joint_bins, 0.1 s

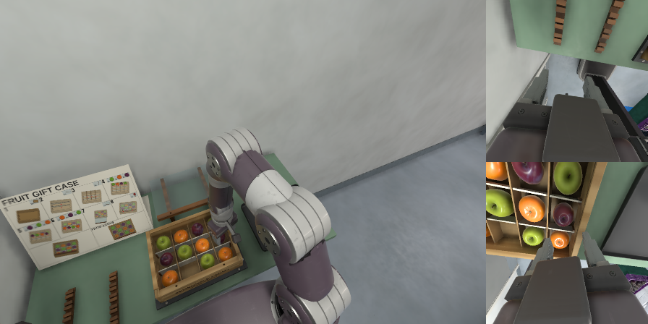R joints -13 31 38 101 3 10 -11, 380 -115 108, 0 1 -100, 35 -94 -1, 59. L joints 50 10 46 108 -1 15 -49, 244 407 169, -1 0 -100, 0 -100 0, 70. Torso joints 808. Base. Camera 16 -31 884, 63 -28 -72, -40 -92 0

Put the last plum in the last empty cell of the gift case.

141 131 126 123 128 131 115 160 128 128 128 128 128 128 128 189 128 128 128 128
